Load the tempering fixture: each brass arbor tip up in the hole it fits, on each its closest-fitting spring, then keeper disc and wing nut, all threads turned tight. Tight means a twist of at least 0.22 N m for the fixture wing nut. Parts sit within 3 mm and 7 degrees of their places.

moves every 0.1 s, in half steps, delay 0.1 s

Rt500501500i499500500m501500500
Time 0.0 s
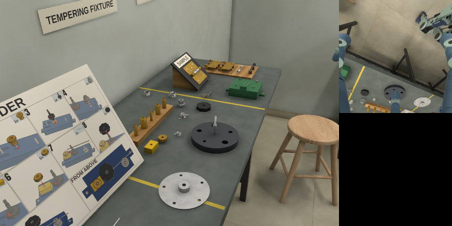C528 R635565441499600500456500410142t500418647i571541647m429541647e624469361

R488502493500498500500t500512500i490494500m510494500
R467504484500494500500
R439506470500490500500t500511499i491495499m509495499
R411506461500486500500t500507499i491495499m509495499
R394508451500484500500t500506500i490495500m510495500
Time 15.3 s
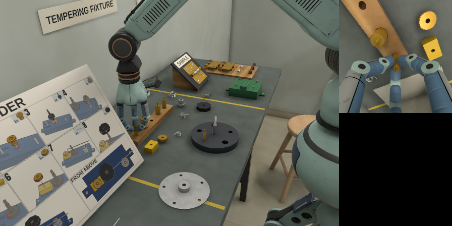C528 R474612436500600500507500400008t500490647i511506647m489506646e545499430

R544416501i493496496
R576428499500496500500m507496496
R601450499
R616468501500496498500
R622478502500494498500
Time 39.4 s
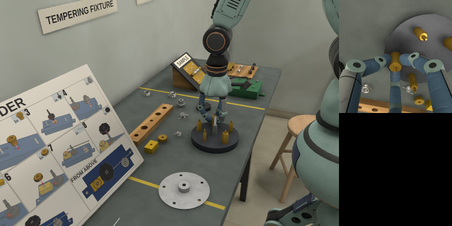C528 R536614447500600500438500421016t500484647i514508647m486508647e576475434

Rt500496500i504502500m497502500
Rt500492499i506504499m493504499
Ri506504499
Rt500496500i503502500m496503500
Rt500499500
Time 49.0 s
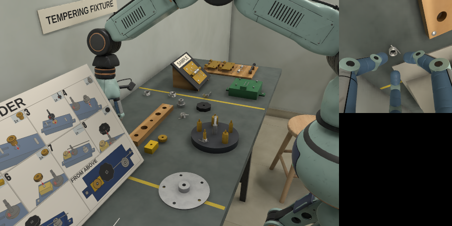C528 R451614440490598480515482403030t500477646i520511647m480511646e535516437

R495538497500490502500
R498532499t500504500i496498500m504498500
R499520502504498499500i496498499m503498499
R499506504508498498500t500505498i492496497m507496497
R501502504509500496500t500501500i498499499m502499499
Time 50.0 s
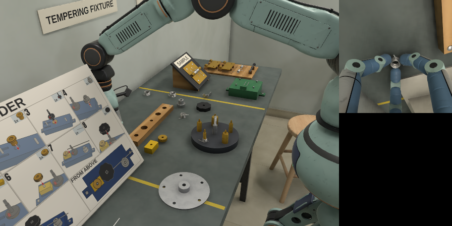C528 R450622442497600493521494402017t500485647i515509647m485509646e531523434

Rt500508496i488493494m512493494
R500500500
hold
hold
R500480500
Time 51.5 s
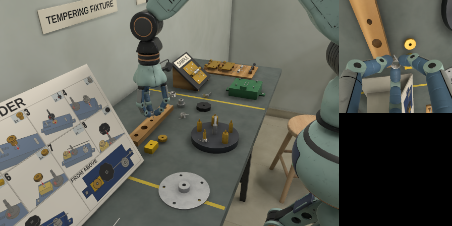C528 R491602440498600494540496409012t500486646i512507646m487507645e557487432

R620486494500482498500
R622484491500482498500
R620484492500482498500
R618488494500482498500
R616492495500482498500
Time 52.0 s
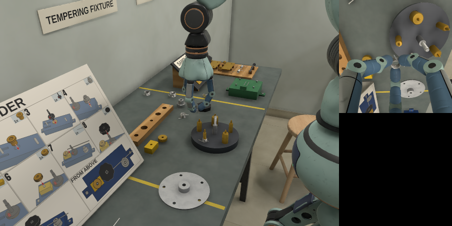C528 R527598438498600494556496418012t500486646i512507646m487507645e584471429

R608508493500484498500
R594526495501486498500
R557536496
R524536498500496498500
R508524500
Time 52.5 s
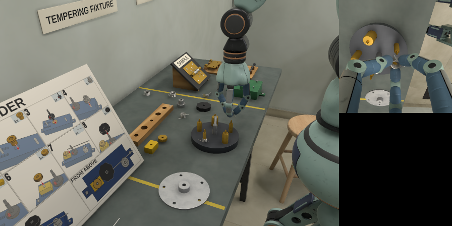C528 R546604436500600494564496423012t500486646i512507646m487507645e593468427

hold
hold
hold
R498502500
R498506500
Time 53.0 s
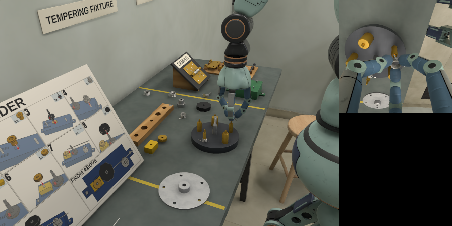C528 R547606437500600494565496424012t500486646i512507646m487507645e591469428

R498514500
R500524500
R500532500
R500536500
R500538500
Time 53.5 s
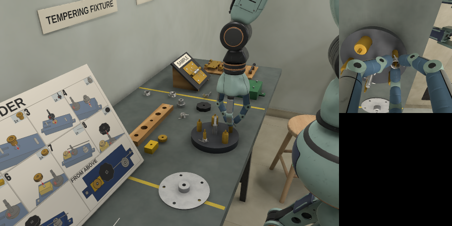C528 R547613437500600494565495424012t500486646i512507646m487507645e583472431

R500534500
R500520500
hold
hold
hold
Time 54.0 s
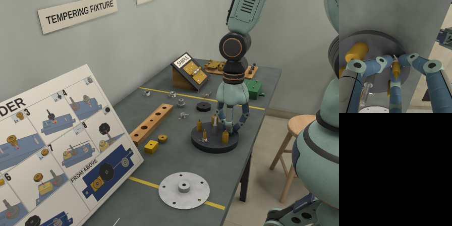C528 R547617437500600494565495424012t500486646i512507646m487507645e578474432

Rt500505498i493496497m507496497
Rt500502499i498498499m502499499
Rt500499500i501501500m499501500
Rt500497500i503502500m497502500
Rt500497500
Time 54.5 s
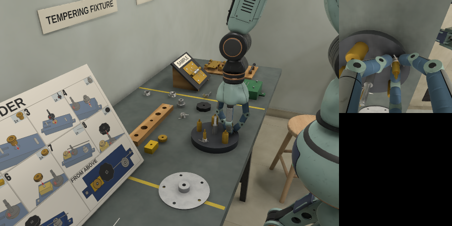C528 R547617437500600494565496424016t500485646i514508646m486508646e578474432

hold
Rt500497500i502501500
Rm499501500
R500496500i502501501m498501501
R500480500t500499501
R500458502t500494501i505503501m495503501
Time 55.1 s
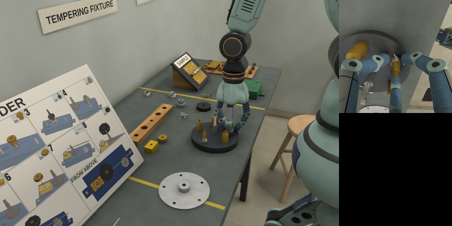C528 R547616437500600494565495424023t500481646i517509646m483510646e578474432

R499434502500504500500
R492424508500514498500
R475438525501536498500
R455464542503558495500
R440490555503578495500
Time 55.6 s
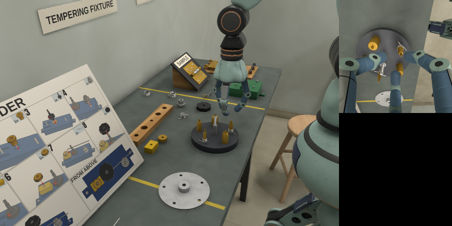C528 R542600442500600495543496410034t500475647i521512647m479512647e592468428

R435508560503588495500
R435518562503592497500
R435520562506592499500
R435520562506592499500
R433522563504592499500
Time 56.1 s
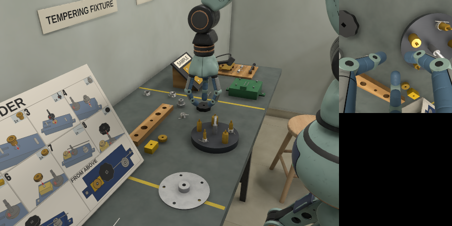C528 R524604458501600498461498408034t500475647i521512647m479512647e576476437

R439532559504586501500
R445542551504578501500
R463546534504554501500
R483540515502524501500
R495524503500508502500
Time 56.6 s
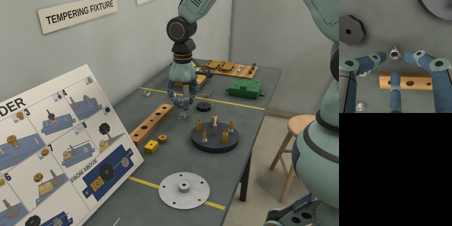C528 R512614470501600500417500444034t500475647i521512647m479512647e563486444

hold
hold
hold
R498516500500502500500
R499532502500504500500t500506500i495497500m505497500
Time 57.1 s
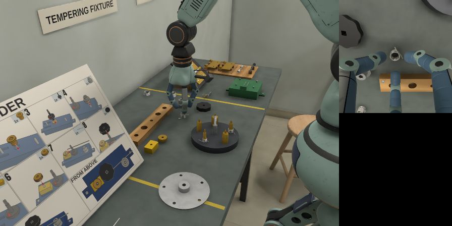C528 R512615470500600500417500444034t500475647i521512647m479512647e563486445

R499536502
R498530500t500506500i495497500m505497500
R500518500t500506500i494497500m505497500
Rt500506500i494497500m505497500
Rt500506500m505497500
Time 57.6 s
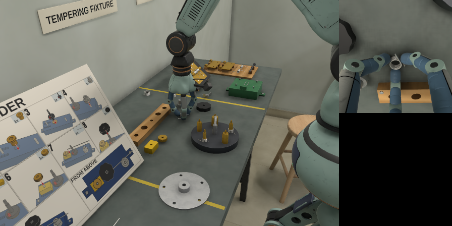C528 R512622470500600500416500446018t500483647i515509647m485509647e558490447

Rt500502499i497498499m503498499
R500498500t500505497i493496496m507496496
R500480500t500508495i489493493m511494493
R501456498500506500500t500510495i488493493m512493493
R505434486500526500500
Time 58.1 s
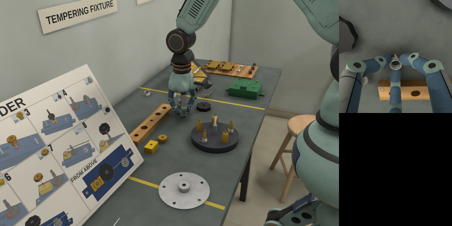C528 R511619470500600500416500446016t500484647i514508647m486508647e559489446

R510426475500548500500m511494494
R513442464502570500500
R517464454500588498500
R519480452500596500500
R519486452500596500500
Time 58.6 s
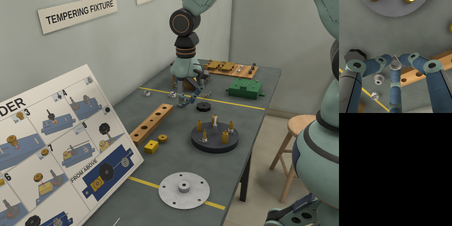C528 R515604460500600500401500511015t500485647i514508647m486508647e571479438

R518488450500598500500
R518488450498600500500
R519488452498598500500
R519490452500596500500
R517496454500590500500
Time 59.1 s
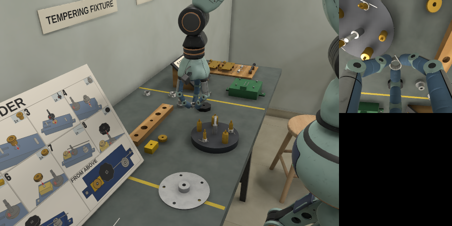C528 R520601448500600500441500581015t500485647i514508647m486508647e576475433

R514506459500582500500
R511520470498560500500
R506528484498534500500
R502520493500514500500
hold
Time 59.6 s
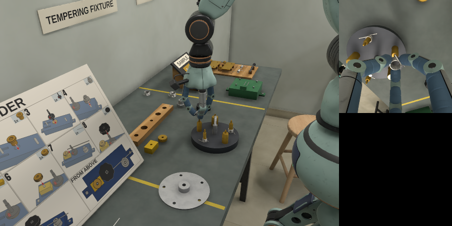C528 R523606440500600500492500600015t500485647i514508647m486508647e576475430

hold
hold
R500502500500502500500
R500506500
R500514500
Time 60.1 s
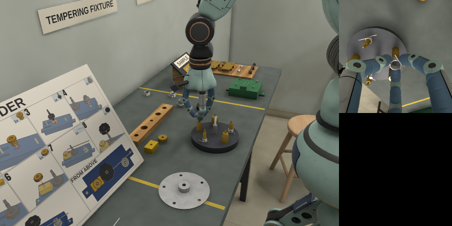C528 R523606439500600500493500600015t500485647i514508647m486508647e576475430

R500524500
R500532500
R500536500
R500538500
R500534500
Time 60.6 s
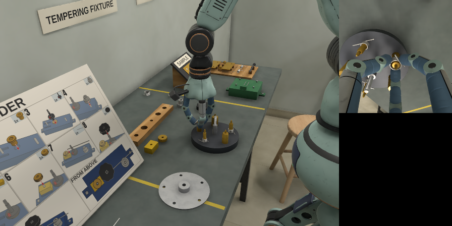C528 R523615439500600500493500600015t500485647i514508647m486508647e569479431

R500520500
hold
hold
hold
Rt500504498i494497497m505497497
Rt500501500i499500500m501500500
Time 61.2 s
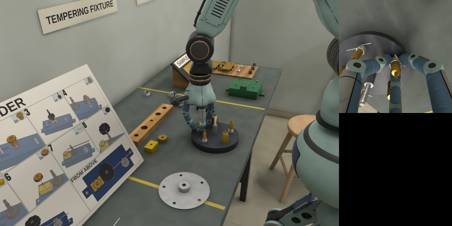C528 R523617439500600500493500600015t500485647i514508647m486508647e567480432

Rt500498500i502501500m498501500
Rt500496500i504502500m497502500
Rt500494499i505503499m495503499
hold
Rt500497500m497501500
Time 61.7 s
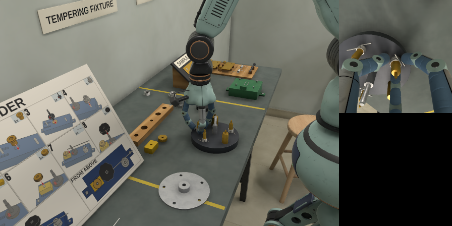C528 R523617439500600500493500600025t500480646i518510647m482510646e567480432

hold
R500490500
R500470500
R499448502t500496500i504502500m496503500
R496434507500498500500
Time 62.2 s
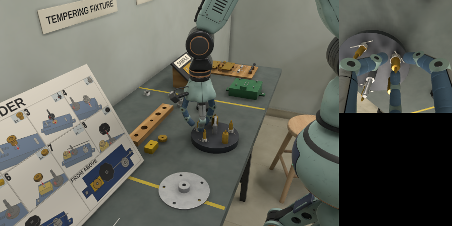C528 R523613439500600500493500600029t500478647i520511646m480511646e569478431

R485442529500488500500t500496500m497502500
R466462560500474498500
R449484583500466498500
R440498598500460500500
R438506605500458500500
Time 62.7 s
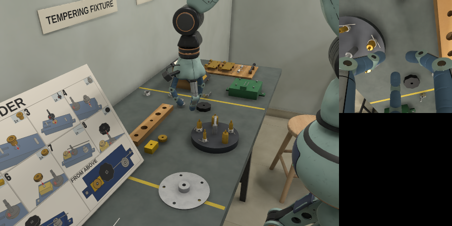C528 R515602453500600500473500596038t500473647i523513646m477513646e574476434

R437508607500456500500
R437510607502456500500
R438510605502456501500
R438510605500456502500
R436510605500456502500
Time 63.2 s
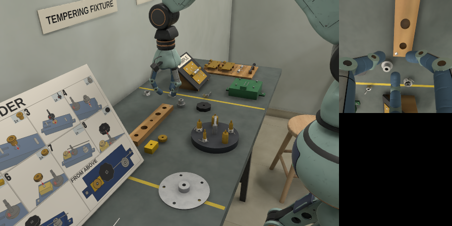C528 R496604485500600499434501575038t500473647i523513646m477513646e558492450

R438510605502458500500
R438510605502458500500
R441518600502458501500
R445530593500462502500
R458538569500472502500
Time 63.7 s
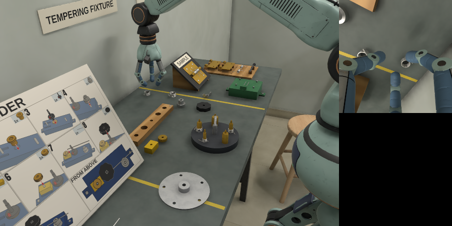C528 R480609512501600499411501545038t500473647i524513646m477513646e547516465

R473542540502484501500
R487530516502492501500
R497514505
hold
hold
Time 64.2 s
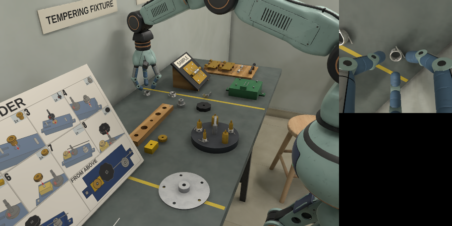C528 R477615517500600500407500538038t500473647i523513646m477513646e544526469

hold
R498516499500498500500
R498530500500494500500t500505500i496498500m504498500
R500536500
R500530500t500505500i496498500m504498500
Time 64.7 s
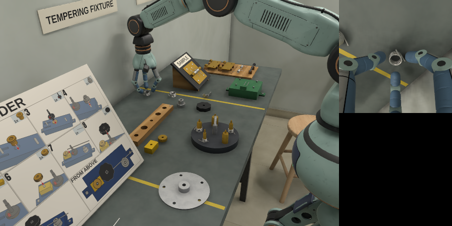C528 R477619517500600500406500535034t500475647i522513646m478512647e543528469

R500518500t500505500i496498500m504498500
R500506500t500505500i496498500m504498500
Rt500505500i496498500m504498500
Rt500505500i496498500m504497500
Rt500501500i498499500m504497500
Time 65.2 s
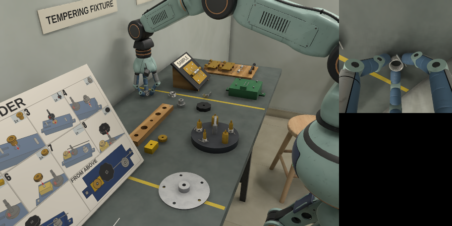C528 R477622517500600500406500535022t500483647i517510647m484510647e543530470

Rt500503498i496498498m504498498
R500498500t500506497i492495496m508495496
R500480498t500509496i489493494m511494494
R503456495500498500500t500509496m510494494
R518434475500488500500
R533424450500478500500i490494495
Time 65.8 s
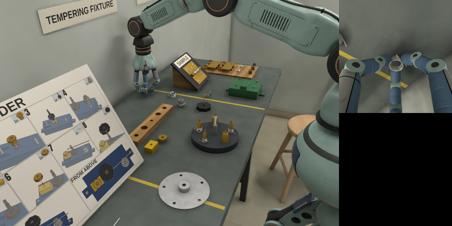C528 R477616517500600500406500534019t500484646i516509646m485509646e545522468

R550438423500470500500
R562462405500462498500
R567478400500458498500
R569486398498456499500
R570488395498456499500
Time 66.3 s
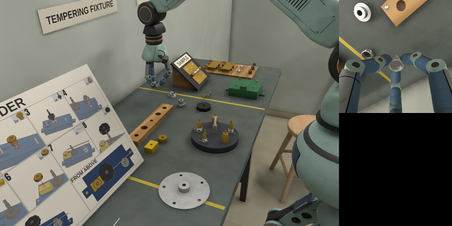C528 R491604497500600501400500506019t500484646i516509646m485509646e554499456

R570488395498456499500
R570486395500456498500
R569486398500458498500
R571488397498456499500
R571488397498456499500
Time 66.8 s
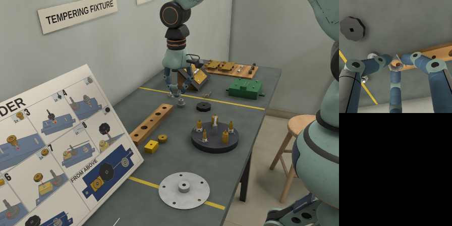C528 R509601469500600501406500466019t500484646i516509646m485509646e569481441

R569488398498456499500
R568488396500456498500
R568488396500458498500
R567492398498458499500
R562508405498460499500
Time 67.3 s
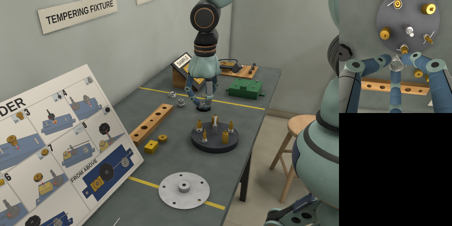C528 R530598438500600501430500429019t500484646i516509646m485509646e589469427

R553528418498466499500
R534538446498478499500
R514538476498490499500
R504524493
hold
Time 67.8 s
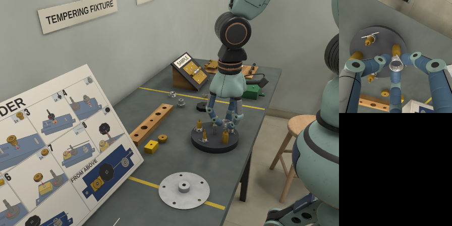C528 R540605423500600500447500415019t500484646i516509646m485509646e587470425

R500502500
hold
R498500500
R499500502500498500500
R499504502
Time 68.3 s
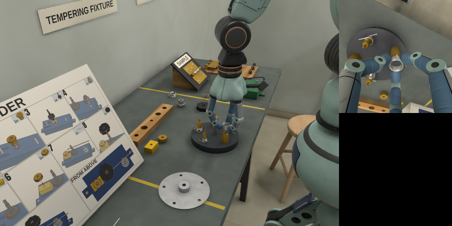C528 R540606423500600500447500415019t500484646i516509646m485509646e587470425

R500514502
R500524500
R500534500
R500538500i489494495m508494496
R500538500
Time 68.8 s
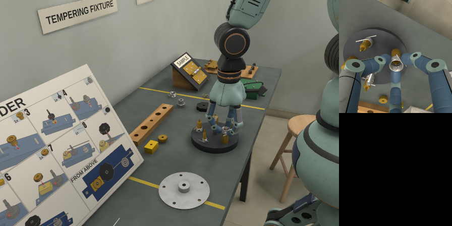C528 R540612424500600500448500415019t500484646i516509646m485509646e579473425

R502534500
R502520500
hold
R500500500
hold
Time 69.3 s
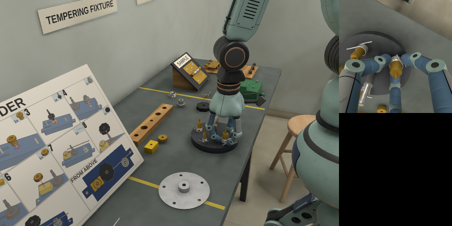C528 R540617424500600500448500415019t500484646i515509646m485508646e574475425

Rt500506497i493495496m507496497
Rt500502499i497498499m503499499
Rt500499500i501501500m499500500
Rt500497500i503502500m497502500
Rt500495500i504503500m496502500
hold
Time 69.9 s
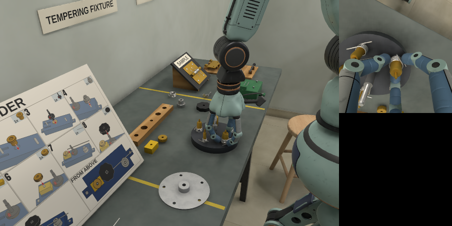C528 R540617424500600500448500415023t500482647i517510646m483509647e574475425

Rt500496500i502501500
Rm499501500
R500496500m499501500
R500476500
R500452500t500495500i505502500m495503500
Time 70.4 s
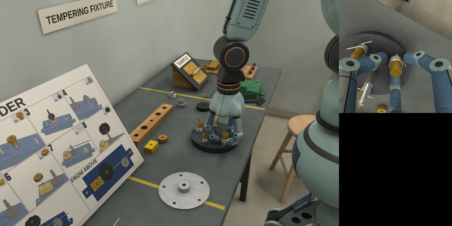C528 R540617424500600500448500415031t500477646i520512646m480511647e577474425

R497428505
R494414516502498500500
R481422546504494499500
R466446577503490497500
R454478603505488495500
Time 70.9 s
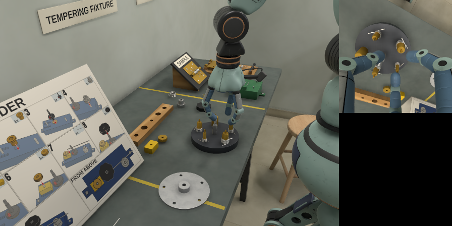C528 R538597430500600501450501413041t500472646i525514646m475514647e592468426

R449504614507486496500
R447518617507484496500
R450520618509484496500
R452520618509484496500
R448522619509484496500
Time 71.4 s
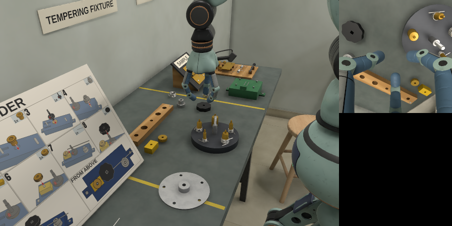C528 R524599461504600506463507407041t500472646i525514646m475514647e577475436

R448522619507484496500
R448522621507484496500
R448522621509484496500
R449524616509484496500
R450530612507484496500
